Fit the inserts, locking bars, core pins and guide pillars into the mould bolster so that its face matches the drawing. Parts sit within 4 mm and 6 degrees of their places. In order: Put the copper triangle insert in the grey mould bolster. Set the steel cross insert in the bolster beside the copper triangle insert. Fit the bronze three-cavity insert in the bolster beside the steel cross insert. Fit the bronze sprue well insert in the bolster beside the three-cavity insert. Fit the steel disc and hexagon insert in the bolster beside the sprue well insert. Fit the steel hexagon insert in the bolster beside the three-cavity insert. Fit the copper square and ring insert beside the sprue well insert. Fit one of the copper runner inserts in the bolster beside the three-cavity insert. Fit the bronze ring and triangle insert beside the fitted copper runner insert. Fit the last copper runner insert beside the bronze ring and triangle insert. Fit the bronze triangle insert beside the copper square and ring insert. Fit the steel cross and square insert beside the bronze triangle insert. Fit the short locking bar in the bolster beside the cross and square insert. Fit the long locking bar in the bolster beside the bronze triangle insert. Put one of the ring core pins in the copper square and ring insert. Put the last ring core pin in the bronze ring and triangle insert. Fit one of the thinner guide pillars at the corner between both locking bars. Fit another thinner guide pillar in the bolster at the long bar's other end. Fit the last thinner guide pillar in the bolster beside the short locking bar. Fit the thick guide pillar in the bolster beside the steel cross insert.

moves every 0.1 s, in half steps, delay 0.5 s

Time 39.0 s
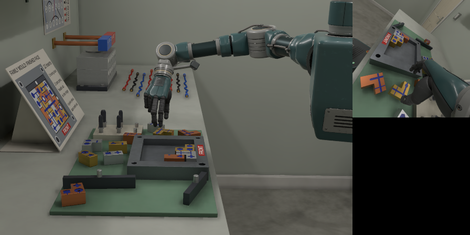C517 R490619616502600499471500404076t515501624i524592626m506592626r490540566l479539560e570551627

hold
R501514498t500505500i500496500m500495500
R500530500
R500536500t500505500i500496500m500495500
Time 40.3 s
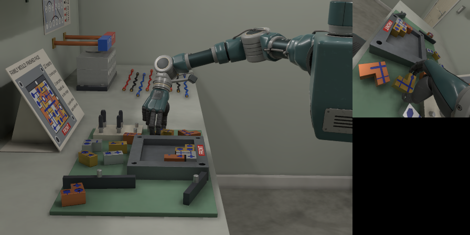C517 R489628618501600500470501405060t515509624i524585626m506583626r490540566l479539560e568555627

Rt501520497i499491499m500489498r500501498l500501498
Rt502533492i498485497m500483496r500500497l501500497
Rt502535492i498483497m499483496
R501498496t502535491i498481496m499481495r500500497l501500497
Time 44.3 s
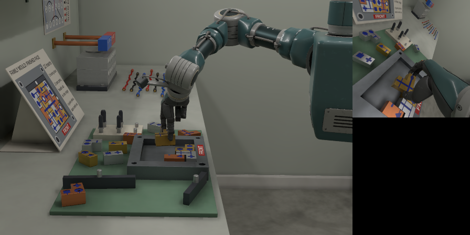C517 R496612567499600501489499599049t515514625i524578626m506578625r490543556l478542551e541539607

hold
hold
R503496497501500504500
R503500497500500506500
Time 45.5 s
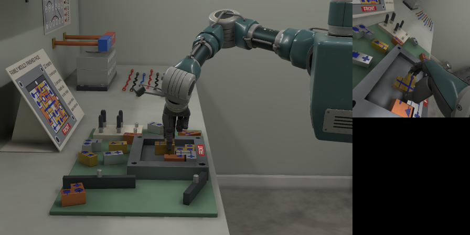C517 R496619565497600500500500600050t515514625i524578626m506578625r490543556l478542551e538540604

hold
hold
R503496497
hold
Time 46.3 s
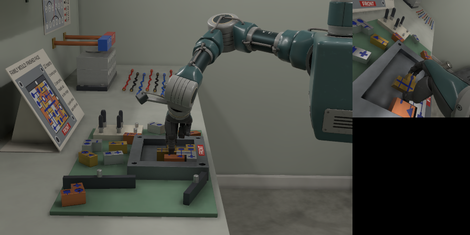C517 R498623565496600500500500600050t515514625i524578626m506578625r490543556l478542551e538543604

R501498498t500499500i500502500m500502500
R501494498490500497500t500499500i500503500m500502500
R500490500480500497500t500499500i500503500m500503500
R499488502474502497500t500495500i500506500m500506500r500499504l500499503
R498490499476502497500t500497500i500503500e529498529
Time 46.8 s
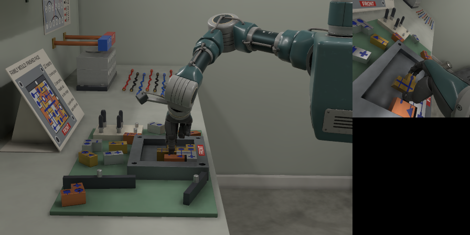C517 R498623565496600500500500600052t515512625i524579626m506579625r490543556l478542551e538543604

R499494489485500500500t500499500i500501500m500502500r500498507l501498506e513494512
R502498478494500500500m500499500
R503498476t500502500r500500504l500500503
R501498480r500500502l500500502
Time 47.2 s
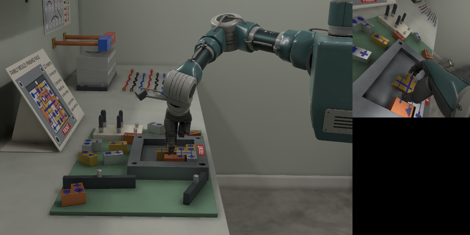C517 R498622565498600491500509600057t515510625i524582626m506582625r490543556l478542551e540543607

R502500486i500497500m500497500r500500502l500500502
hold
R501498498i500496500m500497500r500500502
R500496500m500497500l500499501
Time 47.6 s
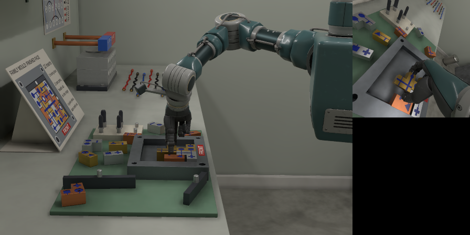C517 R498621563499598481501519598063t515508625i524586626m506586625r490541563l479540557e543543610

R499496502
Ri500498500m500499500
Ri500498499m500501500
Rr500499500
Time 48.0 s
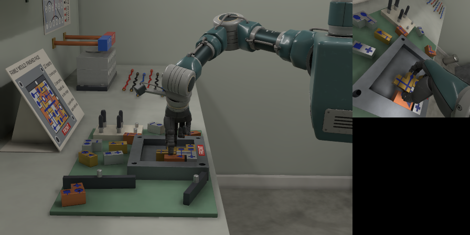C517 R498621561499598481501519598061t515509625i524585626m506585625r490541565l479540559e542543609

hold
Ri499500500
hold
hold
R501480498t499498500i500503501m500502500
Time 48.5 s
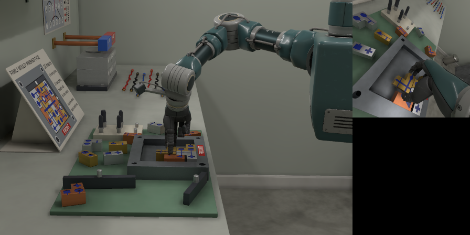C517 R497621562499598481501519598059t516509625i524583625m506584626r490541566l478539560e542543609

R496460501502494501500
R473458509503478503500m500502500
R451472520507460506500
R434484529508450508500e510486507
R429494532508446508500e512492510
R429496532506444508500e515494513
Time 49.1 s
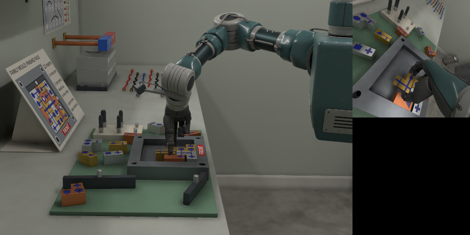C517 R497620562499598481501519598060t515509625i523584625m506584625r490540566l478539560e543542609

R429498530506444508500
R427496530506444508500
R427498530506444508500
R427498532506444508500e510504509
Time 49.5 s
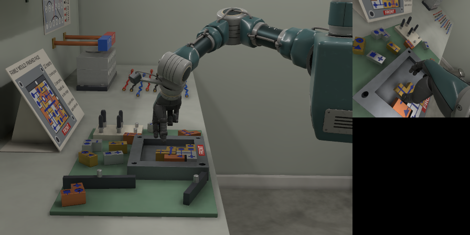C517 R488613565500599485477515596063t515508625i523586626m506586625r490540566l478539560e544538610

R429498530507444506500
R427496530509444507500
R427498530507444506500
R427498530505444504500
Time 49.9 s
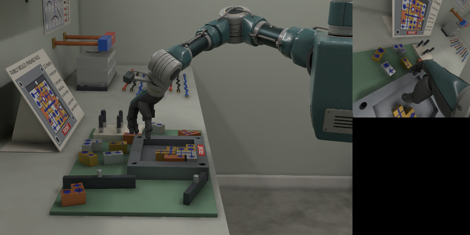C517 R473613572501599489441509580064t515508625i523586626m506586625r490540566l478539560e547538612

R429502530505444504500e481518486
R430508528505446504500
R437518526505452504500
R456530517503466503500
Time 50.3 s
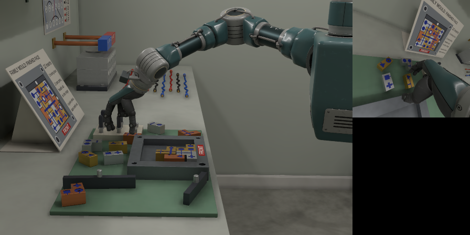C517 R458613580501600494414504551064t515508625i523586626m506586625r490540566l478539560e548539613

R477534508503482503500
R494522500501492502500
hold
hold
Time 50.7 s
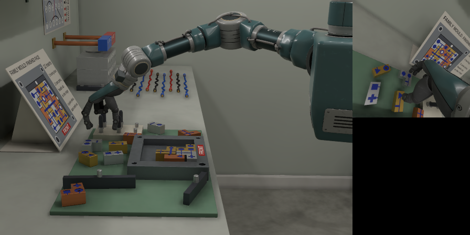C517 R444613587501600499401501515064t515508625i523586626m506586625r490540566l478539560e544543610

R503500497
hold
hold
hold
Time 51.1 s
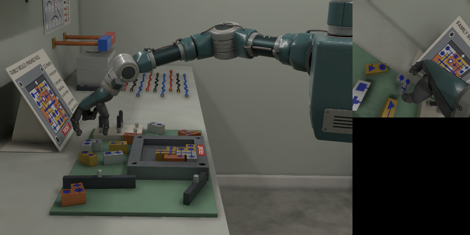C517 R437620589500600501400500497064t515508625i523586626m506586625r490540566l478539560e540550608

R502516499
R502534501499500498500
R502544501
R501536498
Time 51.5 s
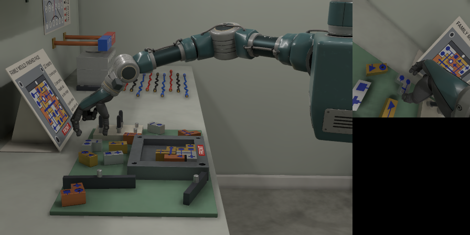C517 R437620589500600501400500497064t515508625i523586626m506586625r490540566l478539560e540550608

R503522497
hold
hold
hold
Rt500501500m500497500
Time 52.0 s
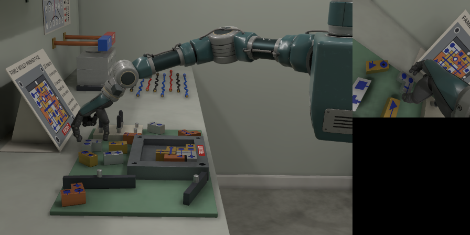C517 R437627590501600500400501497064t515508625i523586626m506586625r490540566l478539560e539555606

Rt500503500i500497500m500495500
Rm500495500
Rt500503500m500495500
Rt500503500i500496500m500495500
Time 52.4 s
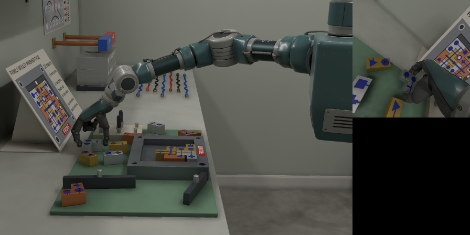C517 R437628590501600500400501497064t515508625i523586626m506586625r490540566l478539560e539555606

Rt500503500m500495500
Rt500504500i501496500m500500499
Rt500499500i501495500
Ri500495500m500501500
Rt500504499i499497499m500496499
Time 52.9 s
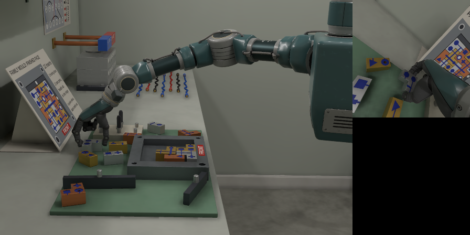C517 R437628590501600500400501497057t515511625i523583626m506581626r490540566l478539560e539555606

Rt501517498i499493499m500491499r500500498l501501498
Rt502529495i499489498m500487497r500500497
Rt502530494i499487498m500487497l501501497
Rt502531493i499485497m500485496r500500497l501500497
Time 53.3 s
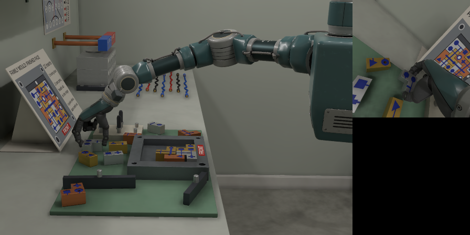C517 R437628590501600500400501497054t515511625i524579626m506580625r490540566l478539560e539555606

Rr500500497
Rr500500497l500500498
Rr500500497l500500498
hold
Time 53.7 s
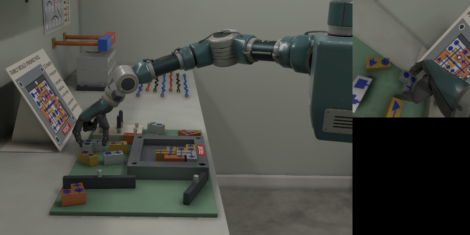C517 R438628590501600500400501497050t515513624i524578625m506578625r490540564l479540558e539555606

Rr500500497l500501498
hold
hold
Rr499501499l500501498
hold
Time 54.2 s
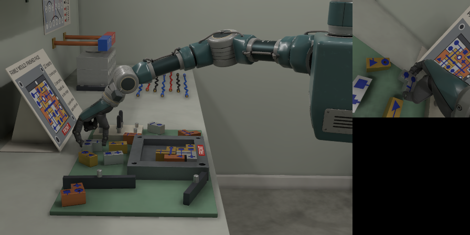C517 R437628590501600500400501497050t515513624i524578625m507578625r491540560l479540554e539555606

hold
R503476497m499485496r500502499e502484501
R505450495500498500500
R512420487499488502500
R525406476499476502500
R541424466500462500500
R553452459502452501500e528494526
R559482452500446500500e529508524
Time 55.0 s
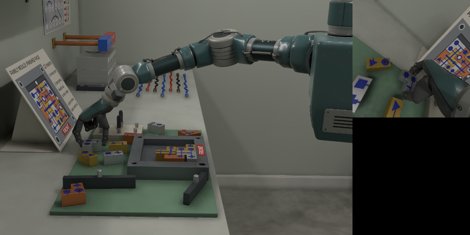C517 R438628590501600500400501497050t515513624i524578625m507578625r490541557l478541551e539554606

R558490450500444500500e522512518
R559498450500444500500e519518516
R559494450500444500500e515518513
R561496451498444499500e512520510
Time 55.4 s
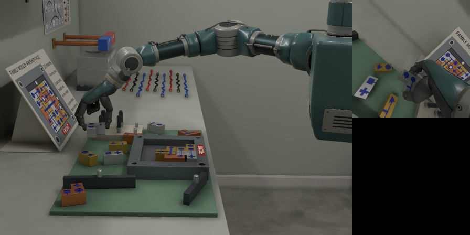C517 R442612586501600500402501482050t515513624i524578625m506578625r490542556l478541551e544548611

R559496450499444498500e505518504
R559496452501444498500e500520500
R558496450500444500500t503530493r500501499e500514500
R559496450498444499500e495514496
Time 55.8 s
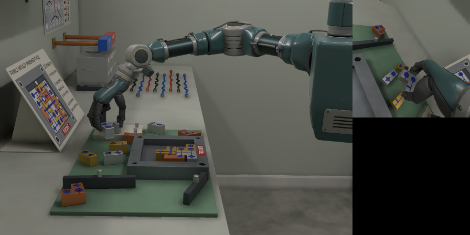C517 R453610577501600501416501446050t515513624i524578625m506578625r490542556l478541551e550549616

R559496450499444498500e491512493
R557496451501446498500e488510490
R554506455501450498500e488512490
R543512466500462500500e491510493
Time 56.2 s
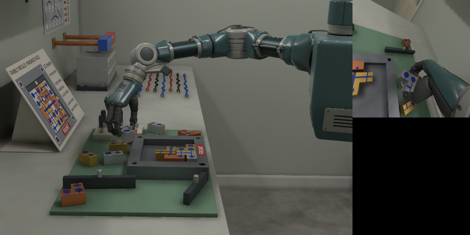C517 R465610568501600501443502418050t515513624i524578625m506578625r490542556l478541551e552552618

R529516477498474499500
R513508489
R506502493501496498500
hold
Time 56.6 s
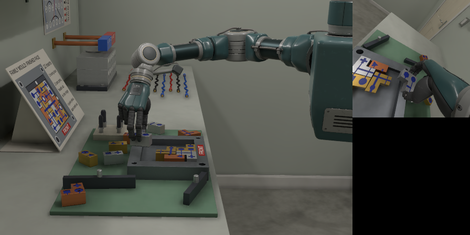C517 R477610558501600501480501402050t516513624i524578625m506578625r490543556l478541551e551555617

hold
hold
R502498499
R502504499
